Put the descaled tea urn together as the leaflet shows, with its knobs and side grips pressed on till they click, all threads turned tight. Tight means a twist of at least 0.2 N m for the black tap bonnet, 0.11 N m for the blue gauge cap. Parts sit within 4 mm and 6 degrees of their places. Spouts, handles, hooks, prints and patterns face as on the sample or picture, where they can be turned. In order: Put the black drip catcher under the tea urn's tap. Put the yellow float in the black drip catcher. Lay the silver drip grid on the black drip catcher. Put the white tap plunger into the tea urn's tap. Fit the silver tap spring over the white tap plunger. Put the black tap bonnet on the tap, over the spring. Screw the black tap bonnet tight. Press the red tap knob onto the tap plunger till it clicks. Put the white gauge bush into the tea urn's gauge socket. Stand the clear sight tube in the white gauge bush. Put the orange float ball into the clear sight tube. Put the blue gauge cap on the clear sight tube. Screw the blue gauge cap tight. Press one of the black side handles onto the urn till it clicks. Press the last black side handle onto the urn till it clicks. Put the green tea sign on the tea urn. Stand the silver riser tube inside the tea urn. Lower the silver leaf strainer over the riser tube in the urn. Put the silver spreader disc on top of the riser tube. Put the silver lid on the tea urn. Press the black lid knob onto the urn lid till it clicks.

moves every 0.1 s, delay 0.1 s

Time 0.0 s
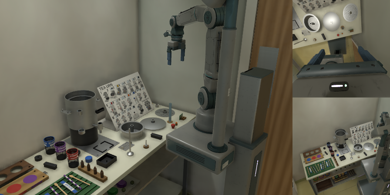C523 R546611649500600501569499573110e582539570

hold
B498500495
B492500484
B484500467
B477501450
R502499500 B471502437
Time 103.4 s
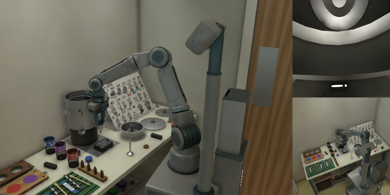C523 R440678584499600501568500573037e520584569

R500500500500548500500
R500500500500534500500
R500500500500519500500
hold
R500500500500502500500
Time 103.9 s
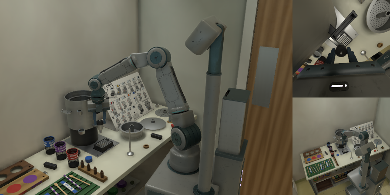C523 R440678584499600501598501520037e519583565

hold
hold
R501500500500480500510e503502507
R501500501500459500506
R500500501500450500500
R499500500500449500500
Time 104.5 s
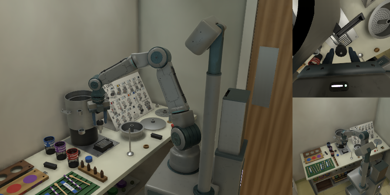C523 R440678584499600501589500546047e520584568

R500500499500449499500e504505515
R501500500500449499500
R500500500500449500500
R499500500500452500500
R500500500500466500500
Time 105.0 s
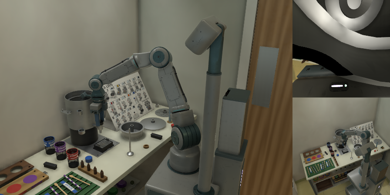C523 R440678584499600501508499600043e522587576

R500500500500485500491
R501500500500513500500e500499498
R500500500500537500500
R500500500500549500500
R500500500500551500496
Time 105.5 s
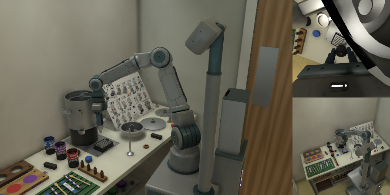C523 R440678584499600501511499599037e522587575

R500500500500551500500e496496488
R500500500500551500500
R500500500500551500500
R500500500500548500500
R500500500500534500500
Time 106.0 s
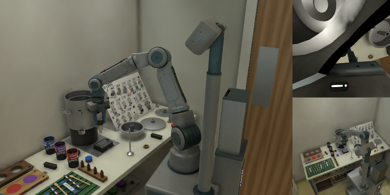C523 R440678584500600501590500544037e519584567

R501500500500515500510
R501500500500487500506
R500500500500463500500e505502510
R500500500500451500500
R500500501500449500500
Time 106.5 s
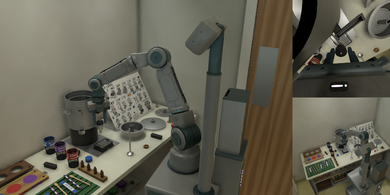C523 R440678584499600501584500554043e520584569

R500500500500449500500
R500500500500449500500e506506516
R500500500500449500500
R500500500500452500500
R500500500500466500500
